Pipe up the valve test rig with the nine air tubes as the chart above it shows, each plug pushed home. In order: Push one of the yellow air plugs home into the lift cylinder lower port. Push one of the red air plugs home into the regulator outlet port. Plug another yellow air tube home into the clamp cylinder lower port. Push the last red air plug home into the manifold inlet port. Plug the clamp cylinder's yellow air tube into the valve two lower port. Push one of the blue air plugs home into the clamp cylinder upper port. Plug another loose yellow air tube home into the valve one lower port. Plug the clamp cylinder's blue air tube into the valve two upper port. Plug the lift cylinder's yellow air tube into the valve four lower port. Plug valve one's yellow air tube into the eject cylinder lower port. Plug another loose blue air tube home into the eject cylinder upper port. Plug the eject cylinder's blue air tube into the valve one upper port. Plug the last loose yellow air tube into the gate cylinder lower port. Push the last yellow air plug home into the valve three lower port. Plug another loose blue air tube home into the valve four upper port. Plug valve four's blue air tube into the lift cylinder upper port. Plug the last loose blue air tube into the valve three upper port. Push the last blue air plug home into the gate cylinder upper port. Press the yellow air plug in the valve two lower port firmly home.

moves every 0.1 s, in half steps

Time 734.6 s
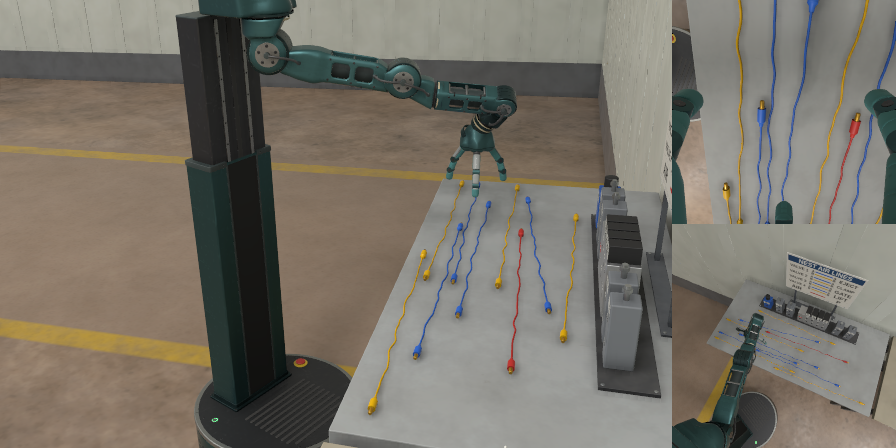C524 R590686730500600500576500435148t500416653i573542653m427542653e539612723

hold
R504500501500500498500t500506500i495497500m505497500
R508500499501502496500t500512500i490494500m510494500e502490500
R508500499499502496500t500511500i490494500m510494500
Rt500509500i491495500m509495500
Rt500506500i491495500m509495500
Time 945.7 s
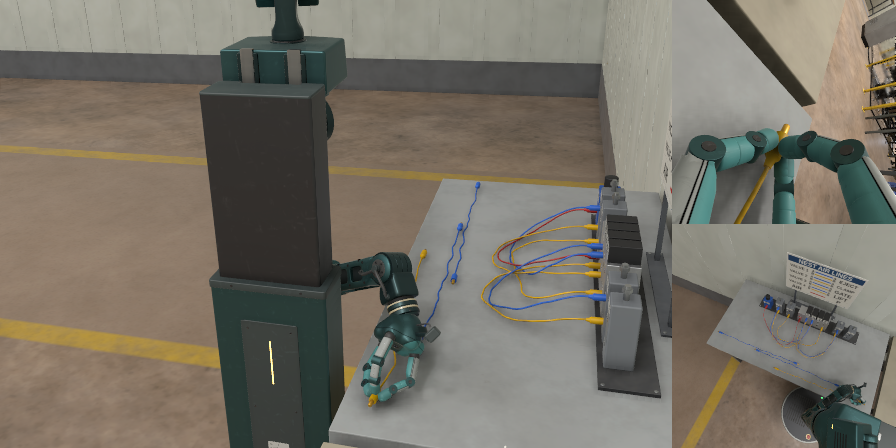C524 R512711534456556429412459522006t500485651i503502646m487508651e477695622

R537446513498466502500t500507497m509494495
R547448514498462502500m509494495
R552452517499462504500t500508496i498499498m510493494
R560454520498462504500t500507496i499499499m509494495
R568458523498462504500t500508496i498499499m510493495
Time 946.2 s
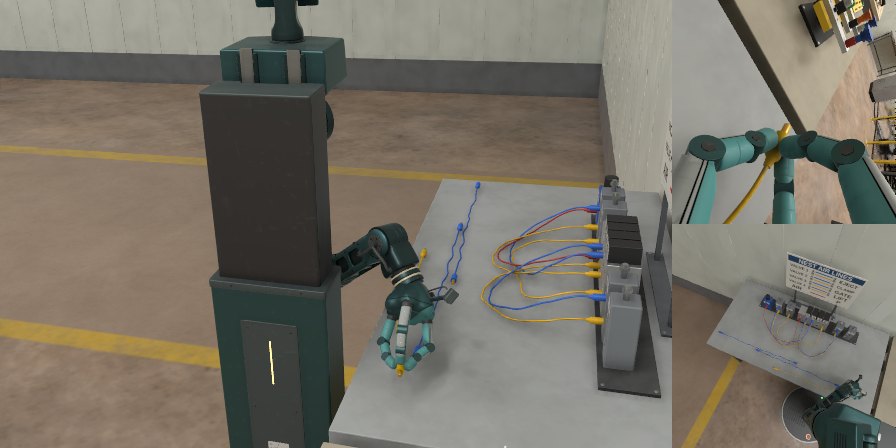C524 R525698538480553418410457493007t500485651i504502646m487508651e478695621

R575464526498462502500t500507496i499499499m509494495
R581466527498462502500t500508497i498498499m510493495
R587472531498462502500t500509495i496497497m511492493
R592478534498460502500t500508496i498498498m509493494
R596488537498460500500t500507496i499499499m508493495
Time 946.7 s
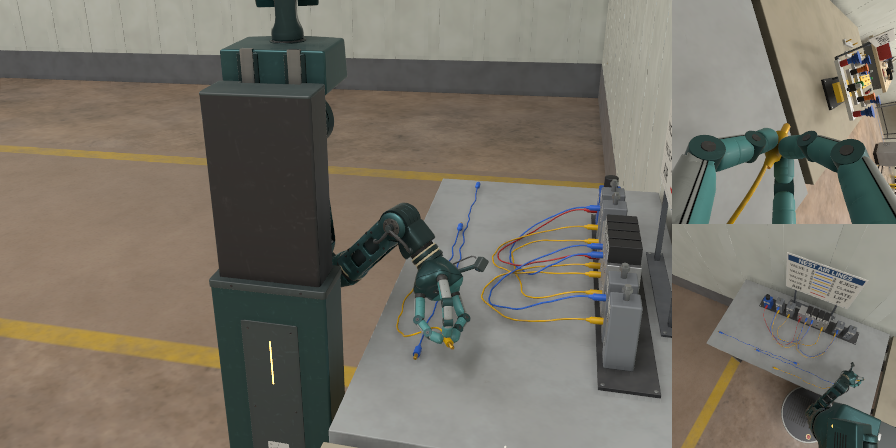C524 R547690545509551415419454464007t500485651i503502646m487508651e485694616

R598494537498462500500t500508496i499498499m509493495
R600502539500462500500t500509496i497497498m511492494
R600510537500460498500t500511495i495496497m513490493
R596518537502460498500t500512494i494496496m513490492
R590524534502460498500i494496496m513490492
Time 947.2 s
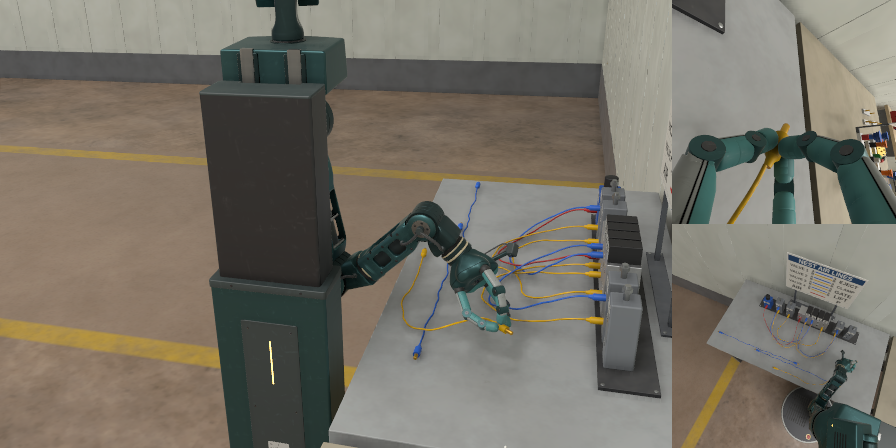C524 R574691556537551422435454439006t500485651i503502646m487507651e494693613

R587526529502460498500i495496496m513490492
R581530527502460498500i495496496m513490492
R578532524502460496500i495496496m513489492
R572534519502460498500i495496496m513489491
R567534513502460498500i495496496m513489491
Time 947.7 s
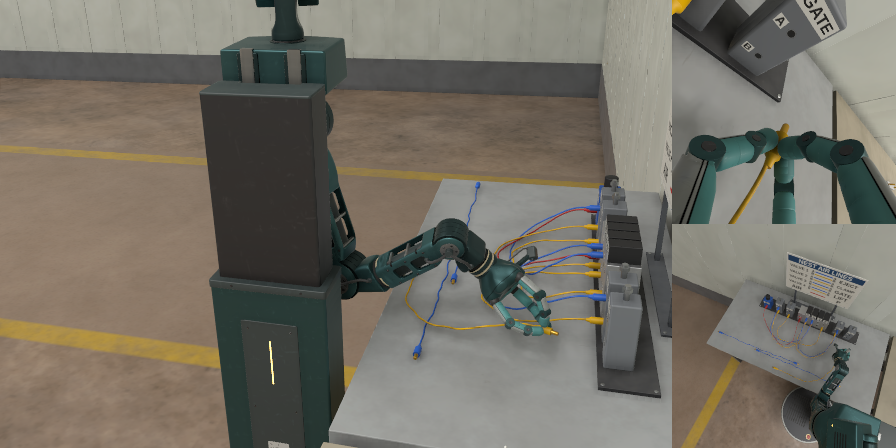C524 R596699563563551441460456420006t500485651i503502646m487507651e500691610

R563532508502462498500i495496496m513489492
R558530503502464498500i495496496m512489492
R551526498500466500500i495496496m512489492
R535520494500474500500i495496496m512489492
R523512495500484500500t500509495i498497498m509490494
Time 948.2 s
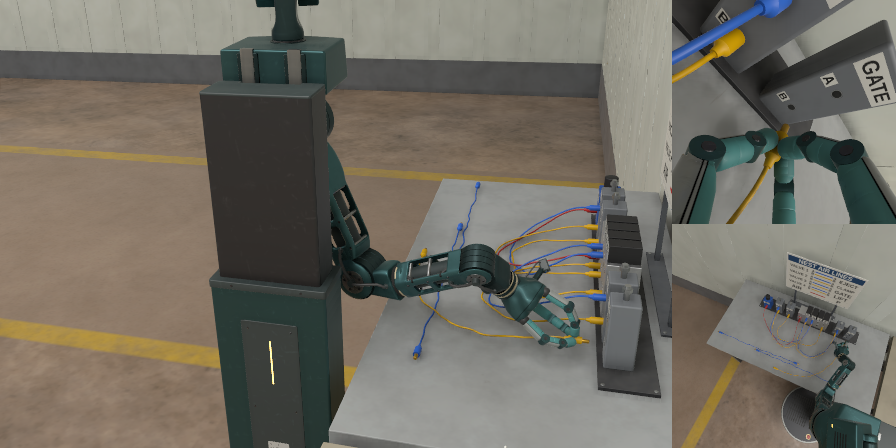C524 R610705565577551461484456411006t500485651i503502646m487507651e509688603

Rt500508496i500498499m507491495
R502502500502498500500i501499500m507491496
Ri500499500m507491496
Ri500498500m507491495
R502498500i500498500m507491495
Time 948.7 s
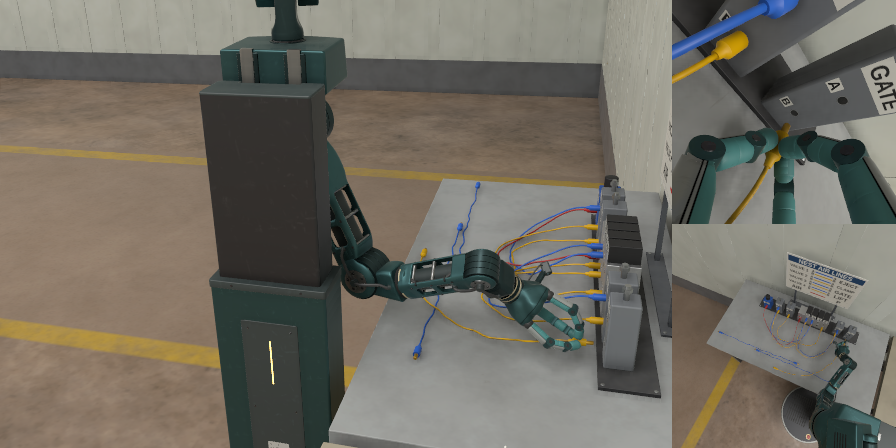C524 R612707564579551465488457410007t500485651i503502646m487508652e510687602

R510498497500502502500i500498500m507491495
R519498496500504502500i500498500m507491495
R521498495500504502500i500498500m507491495
R515500496i500498499m507491495
R513500496i500498499m507491495
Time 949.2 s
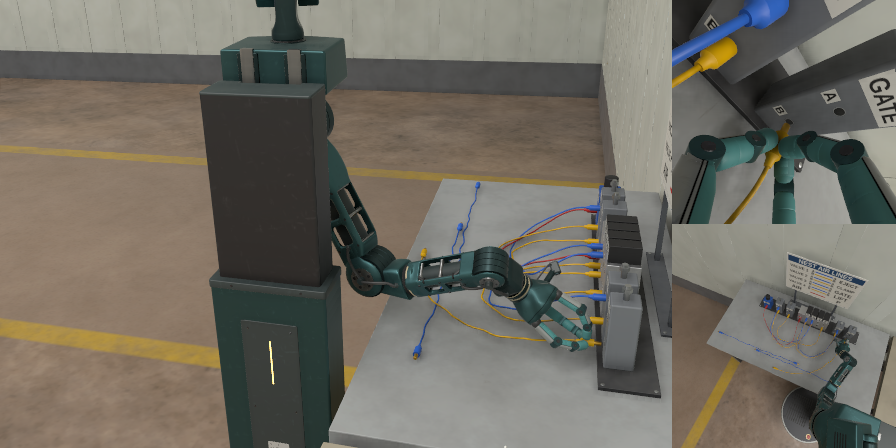C524 R615706563577552464487457411007t500485651i503502646m487508651e513685600

R510500497i500498499m507491495
R508500497i500498500m507490495
R508500497i500498500m507490495
R508500497i500498500m507490495
R510498497i499498499m508490494
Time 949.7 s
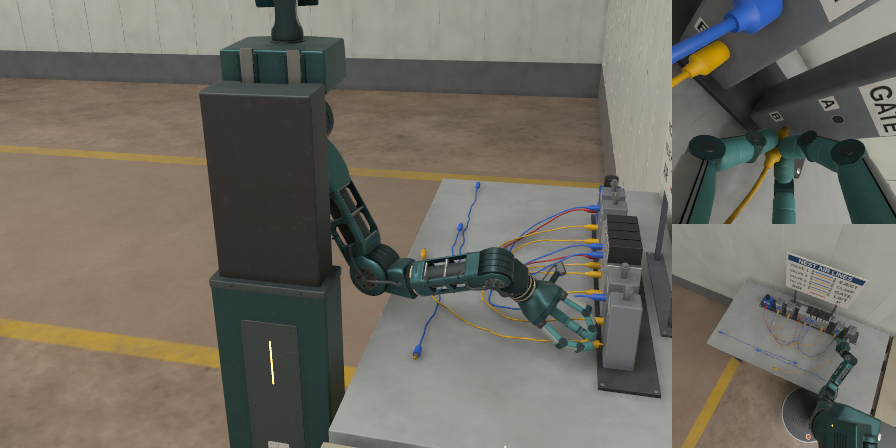C524 R618707563577552464487457411007t500485651i503502646m487508651e515684600

R510500497t499510495i497496497m509488493
R510500497t499511494i496495496m511487492
Rt499512494i495495496m511487492
Rt499512494i495495496m511487492
Ri496495496m511487491
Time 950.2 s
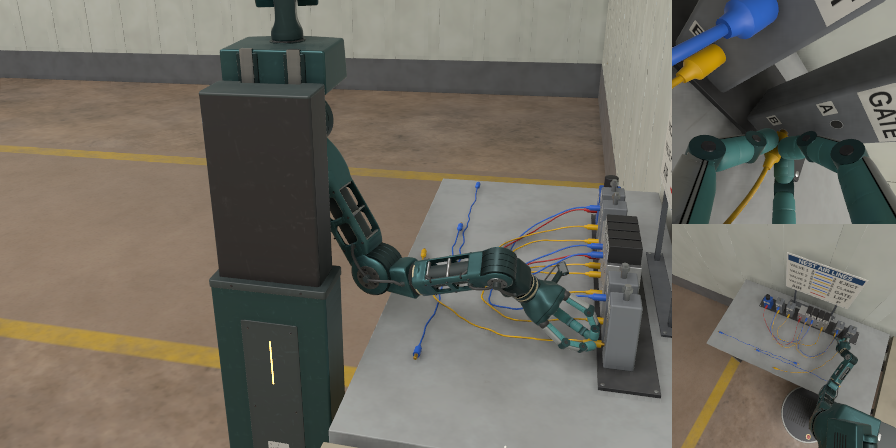C524 R619706562577552464487457411006t500485651i503502645m487507651e516683599

Rt499512494i496495496m511487492
Rt499509495i496496497m510491494
Rt500504498i499498499m504496498
R502500500t500499500i501500500m499500500
Rt500499500i501501500m499501500
Rt500498500i502501501m499501500
Rt500498500i503502501m498501500
Rt500495500i507504502m496502500
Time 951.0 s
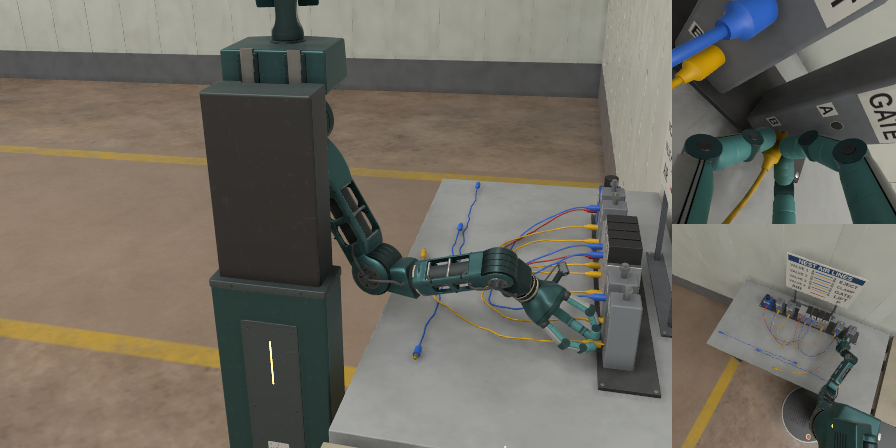C524 R619706562577552464487457411011t500482651i505503646m485509651e516683599

R498500500t500494501i511506504m495503501
Ri512507505
Ri510506504
Ri507504503
Rt500499501
Ri504502502
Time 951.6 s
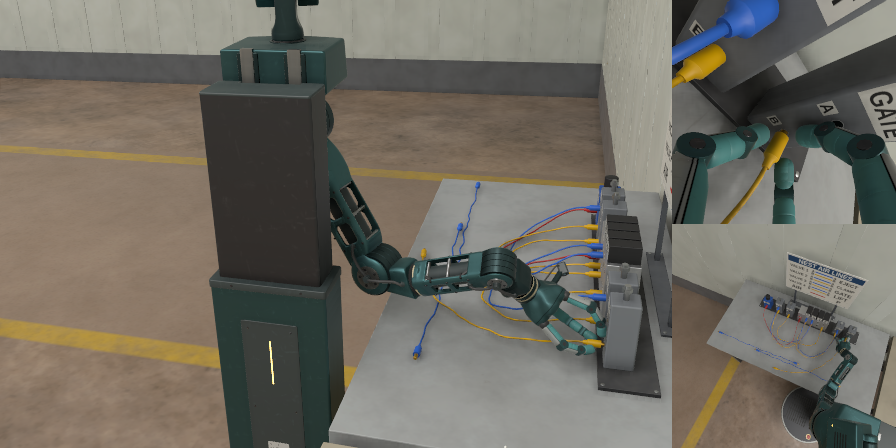C524 R619706562577552464487457411029t500476653i518510651m480512652e516684599

Ri504502502m499501500
Ri505503502
hold
R498502500498498498500i506503502
R492504501497494494500
R488506502497488492500i506503502
R488506502497486490500t500503500i500500501m501499501
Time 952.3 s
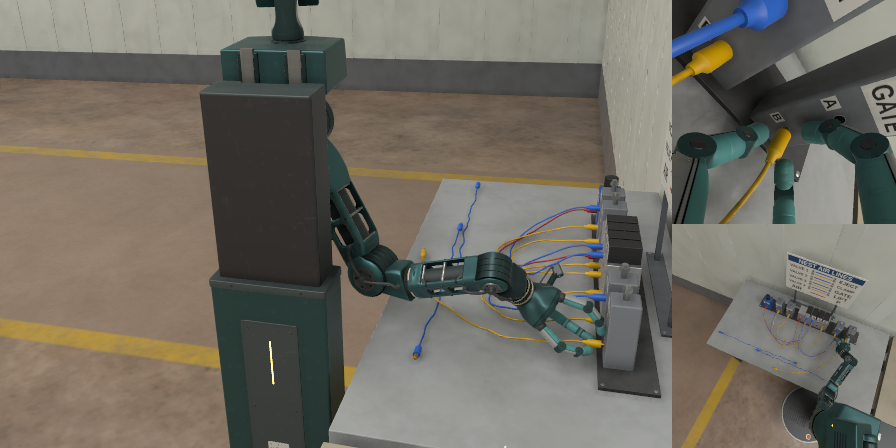C524 R618707563581548466489456411034t500476653i523514653m479512652e514685600

R488508502497488490500t500506499i495497499m504498500
R487510504497490492500t500506500i493496499
R487510504497490492500t500505500i494496499m505497500
R490510503497492494500t500505500i495497500m504497500
R494506501499494496500t500505500i495497500m504498500
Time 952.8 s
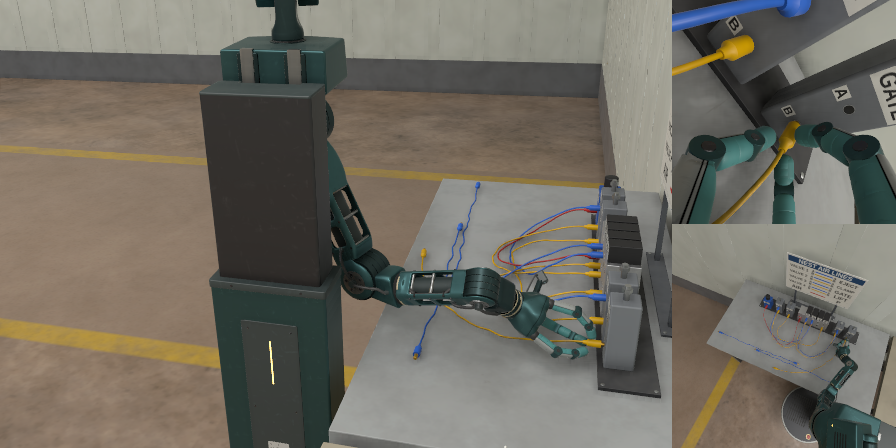C524 R615709564587541473494454411020t500483653i517510653m484509653e509687600

Rt500505500i495497500m505497500
R500500500t500504500i495497500m505497500
Rt500505500i497498500m505497500
Rt500500499i499500499m505497500
Rt500504498i494497497m504498498
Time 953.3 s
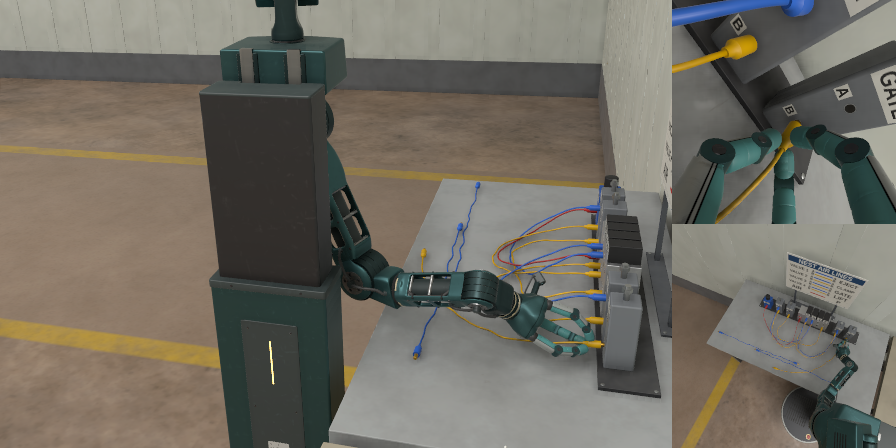C524 R614709564588540474495454411010t500488653i513508654m489507653e509687600

Rt500511494i484491491m514492491
Rt500517491i478487486m519489486
hold
Rt500515492i480488487m518490488
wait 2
R504498499
R510496497
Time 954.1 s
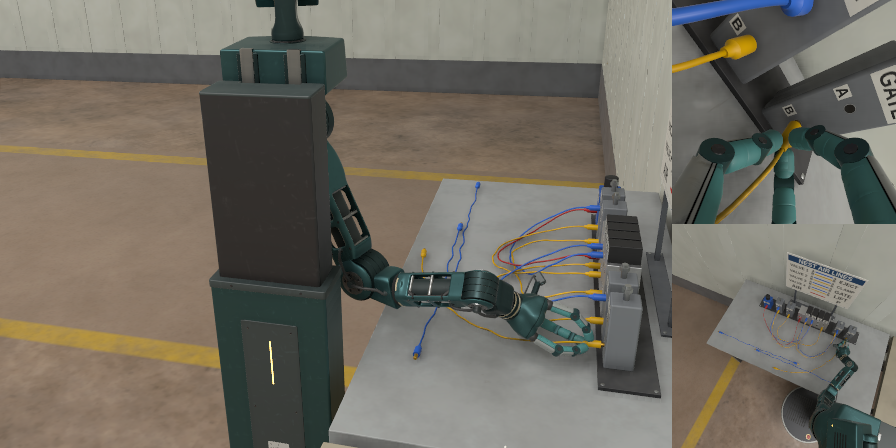C524 R615709564588540474495454411007t500489652i512507653m491505652e509687600

R519496494t500516491i478488486m519489487
R525498491t500518490i476486484m521488485
R530500490t500520488i474485481m524486482
R532500488t500521488i473484481m525486481
R523500491
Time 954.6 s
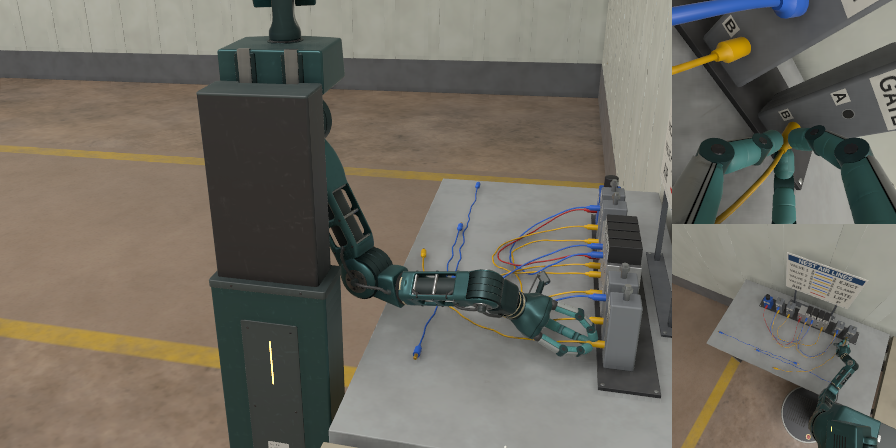C524 R616709563588541475495455411007t500490652i512507652m491505652e511685598

R519500492
R508500497
R498498500
R498498502
hold
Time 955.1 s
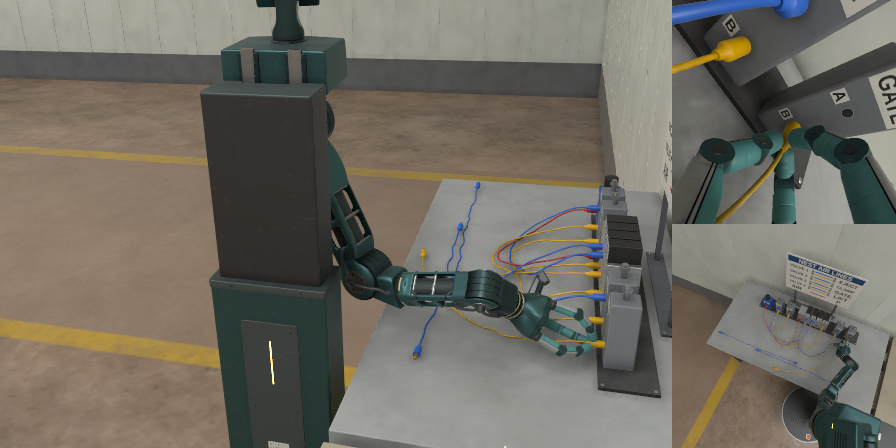C524 R616709563588540474495454411006t500490652i512507653m491505652e510686599

R498500502t500518489i475486482m522487483
Rt500514492i480488487m518490488
Rt500515491i479488486m519489487
R500500500t500509494i486492490m512493491
Rt500497499i498499497m500500498
Rt500488500i507504499m491505500
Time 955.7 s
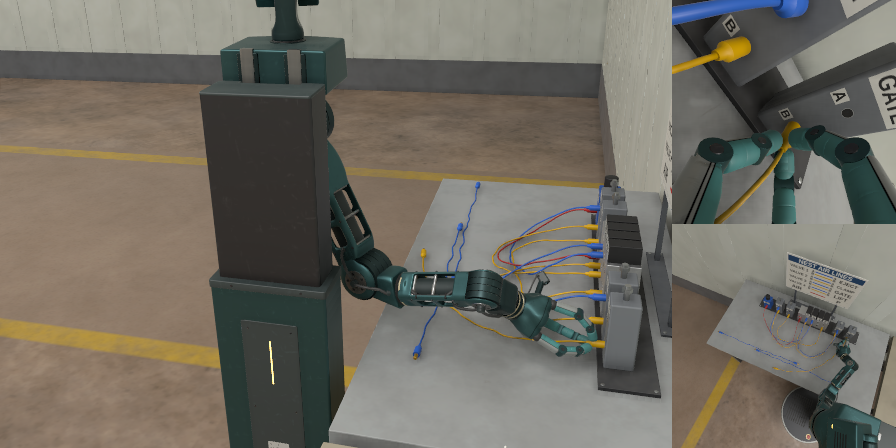C524 R616709563588540474495454411008t500489651i512507652m490506651e510686599

R498498502t500487501i509505500m489506501
R492494503i509505501m489506501
R483490504t500496501i505503501m495503501
R471482508i501501500
R462472513t500501500i499500500
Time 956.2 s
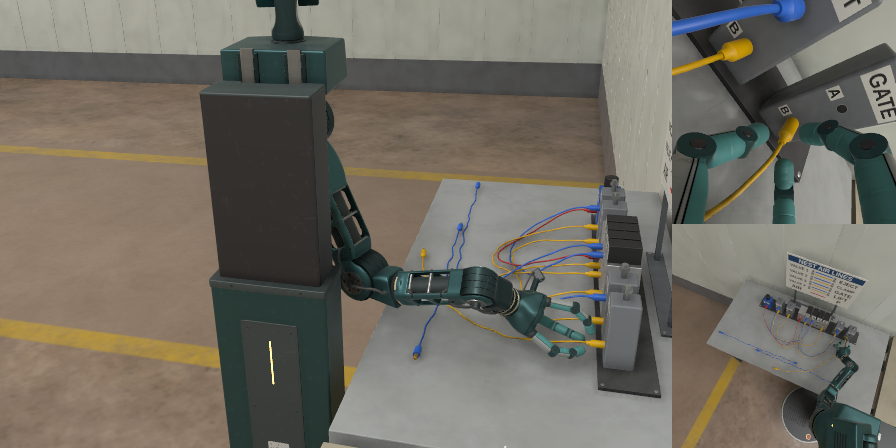C524 R614707564588540474495454411032t500476653i521512652m479512652e508687600

R456464529500500498500t500501500
R456458545501498496500
R459458567503486494500
R463464584505474495500
R466472594505468495500
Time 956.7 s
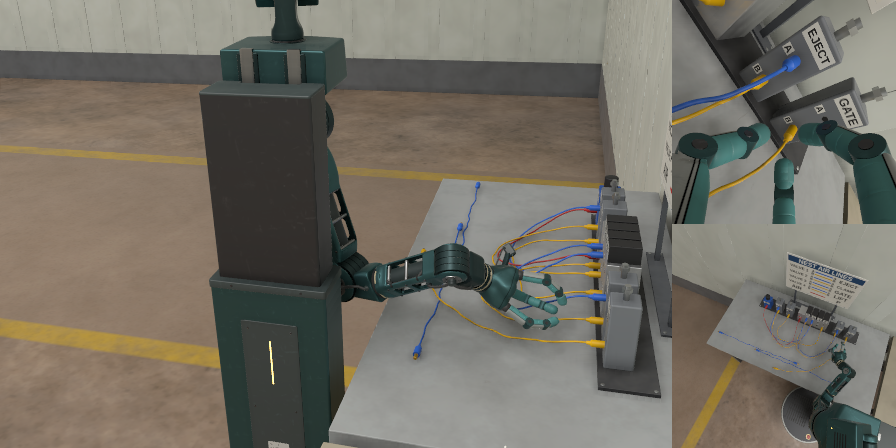C524 R603697576590538480499455410031t500477653i520512652m479512653e499691607

R465478596507466495500m501500500
R465482598507466495500
R463486598505468495500
R461490598504470497500
R459492598504472499500
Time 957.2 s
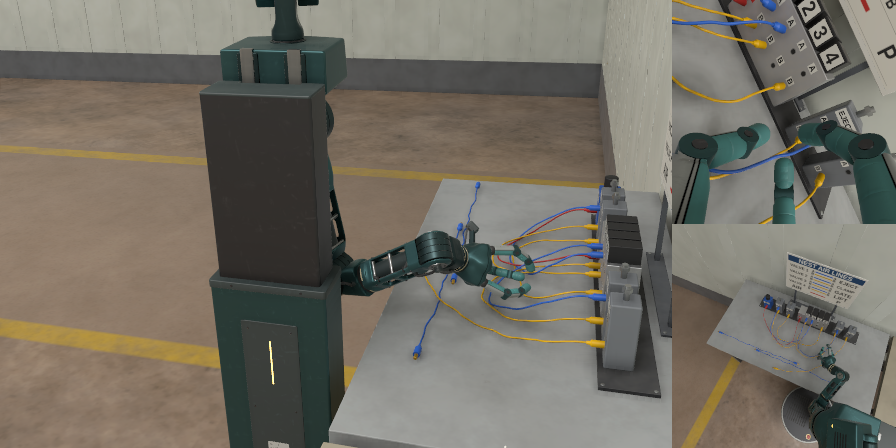C524 R592692604593535510525459412030t500477653i520512652m480512652e491693613

R457494597504474501500
R455498595502474500500
R452500593502476502500
R448502592500476502500
R446504592498476504500
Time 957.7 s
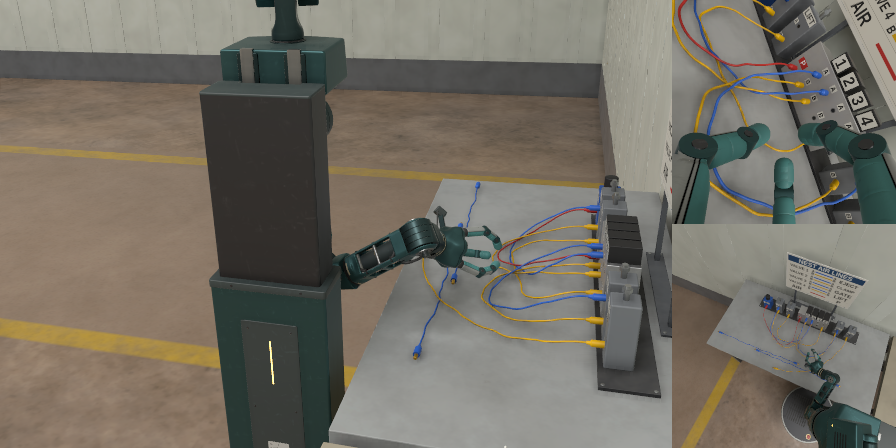C524 R580692629588536531544461419030t500477653i520512652m480512652e482695619

R444506590497474506500
R442508587495474505500
R441510585493474505500
R437514583493472507500
R433516580491472509500
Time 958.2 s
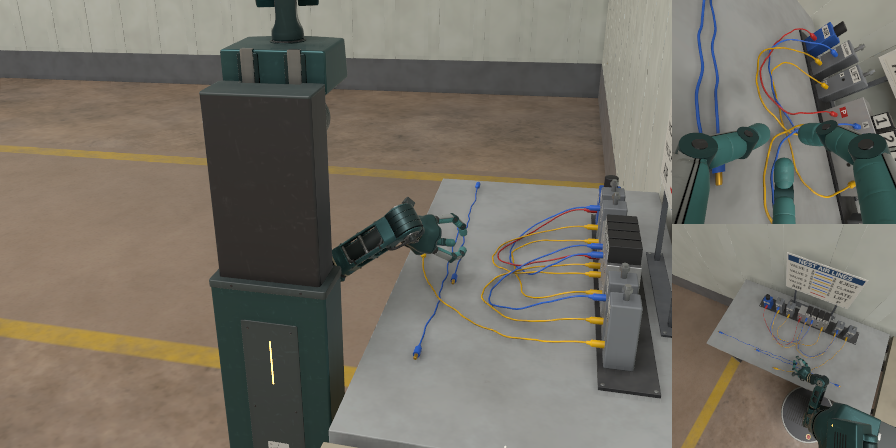C524 R564694653577542547563460433030t500477653i520512652m480512652e473694621

R431520578489470509500
R432522576489470507500
R437524566489470507500
R442526557489470507500
R454526546489474505500
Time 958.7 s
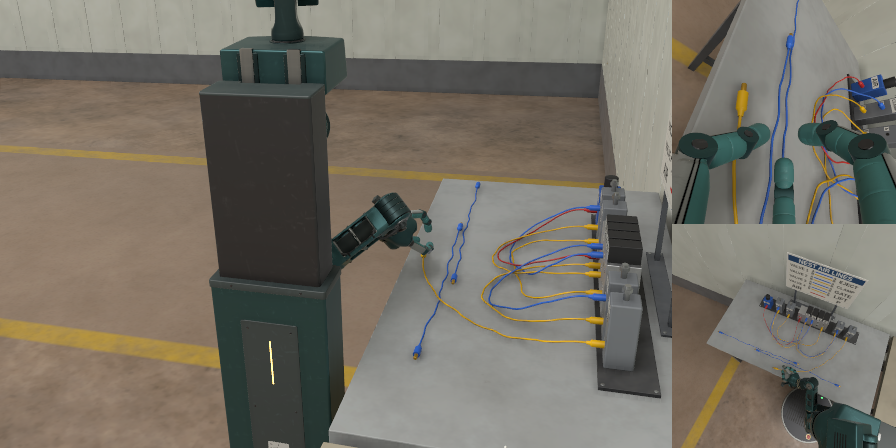C524 R546700671560552560580458456030t500477653i520512652m480512652e468694618

R465526536492478503500
R481522524496484503500
R492518513498490502500
R497510506
hold
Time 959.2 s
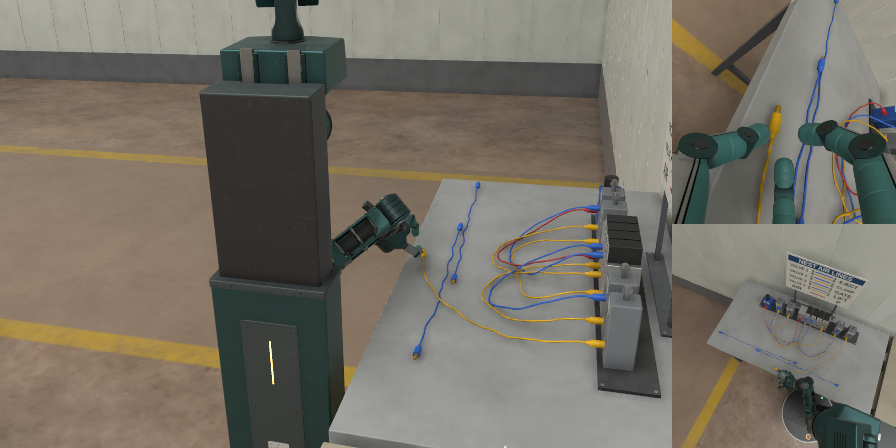C524 R541706677552556565585458468030t500477653i520512652m480512652e469694617

hold
R500500500
R502500502
R511502509
R521506521500498500500
R532512530500496502500
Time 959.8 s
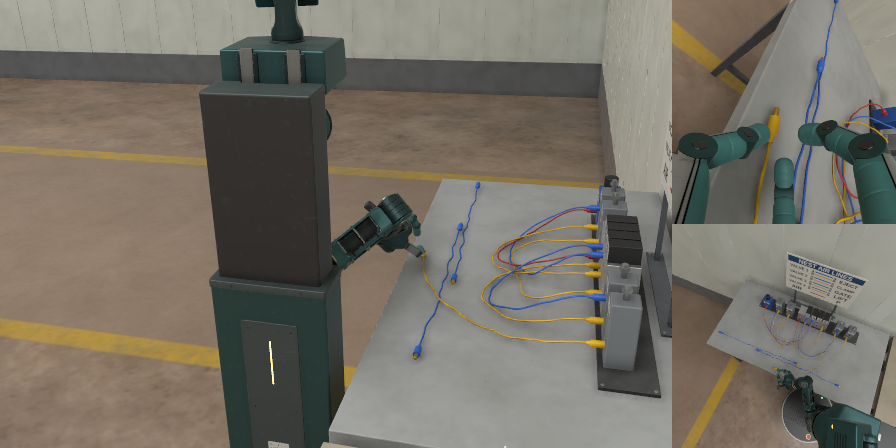C524 R543706679552556565585458468030t500477653i520512652m480512652e471694617

R538520537500496502500
R532528530500496500500
R521534521
R509532509
R502524502t500503500i498499500m502499500
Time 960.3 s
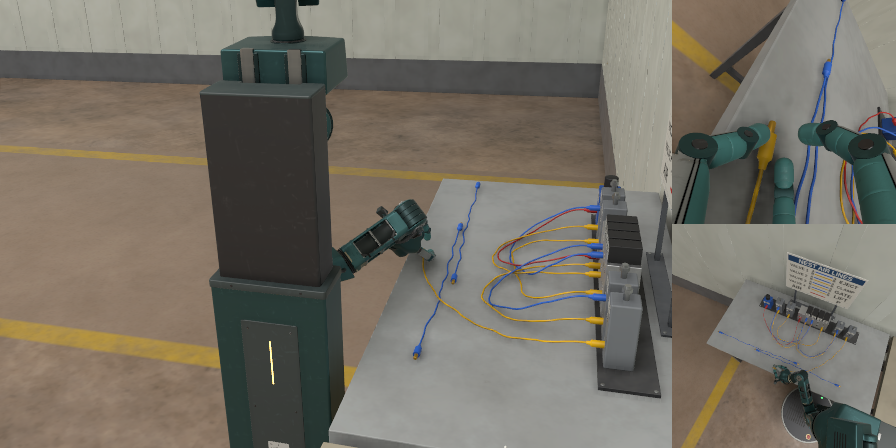C524 R550714686550556566586458471030t500477653i520512652m480512652e478695619

R500516500t500509500i493496500m507496500
R500510500t500504500i497498500m503498500
R500508500t500505498i494496498m507496497
R500508500t500509495i489493494m512493493
R498508500t500514492i483490489m518490489
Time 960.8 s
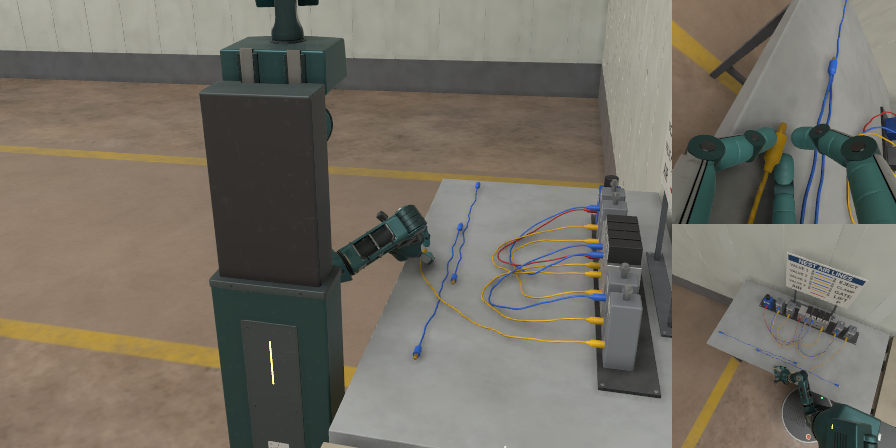C524 R550716686550555567586458471015t500484651i512507650m485508651e477695619

R498508500t500512494i487492492m516491491
Rt500512494m516491491
Ri496497498
Rm515491492
hold
R500504498
R500496498
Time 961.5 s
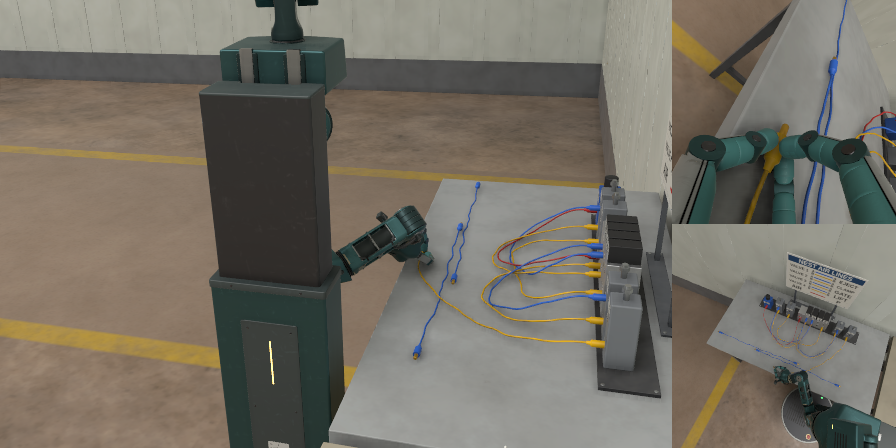C524 R550716686550555567586458471007t500485651i504502645m487508651e477695619

R500486498500504502500
R504468497500512500500t500510496i498498499m512492494
R509454491500520500500t500508497i501500501m509494496
R520442482500528498500i501500500m509494495
R532434472502534498500m510493495
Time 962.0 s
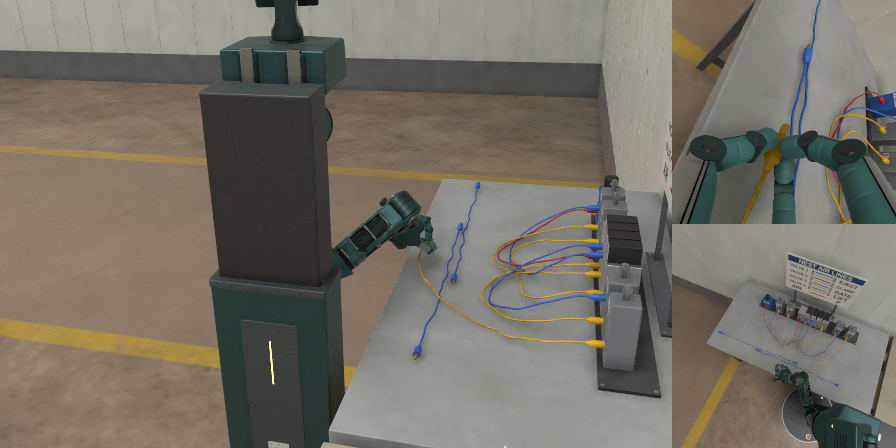C524 R553706683560555558580458457007t500485652i504502646m486508651e477695619

R546434460502538498500t500506497i503502502m507495497
R559438449502540498500t500504498i505503503m505496498
R570446441500540498500m505496498
R577456433500538498500m505496497
R581468432500536498500t500506498i500500501m507495497
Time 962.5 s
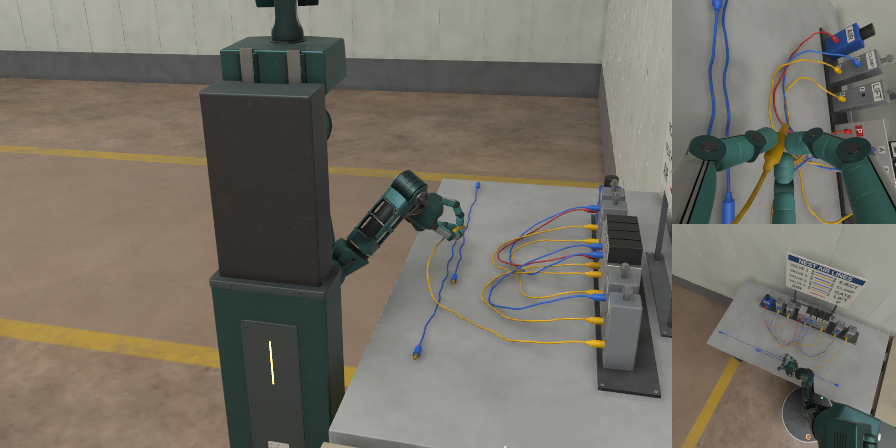C524 R568692670576554537562458434012t500484652i508505648m486508652e486694622

R584476428500536498500
R584486428500534498500t500507497i498499499m507494496
R586496426500534498500t500506497i499499499m506495497
R586504428500534498500t500507497i497499499m508494496
R586512430500534498500t500508496i496498498m510493495
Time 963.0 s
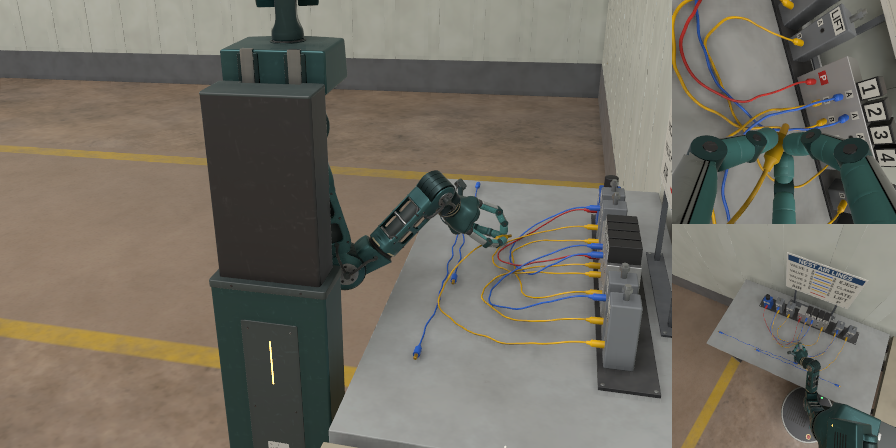C524 R591690650584553513539458418010t500485652i507504648m486508652e498692622

R585520432500534498500t500510495i495497497m512492493
R585526432498536498500t500511494i494497496m514491492
R585532436498538498500t500513493i494497496m515490491
R582536442498540498500m516489490
R577538451500540498500m516489491
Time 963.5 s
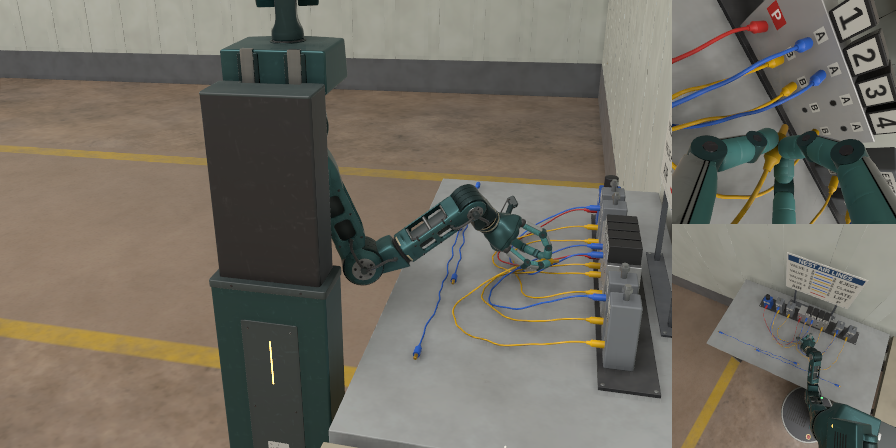C524 R615697631583552481506457410006t500485652i503502646m487508651e508690622

R570538459500538498500m516489491
R558534469498534498500m515489491
R549530478498528498500m515489490
R536522488498518498500m515489490
R523514495500508498500t500514493i494497497m518490489
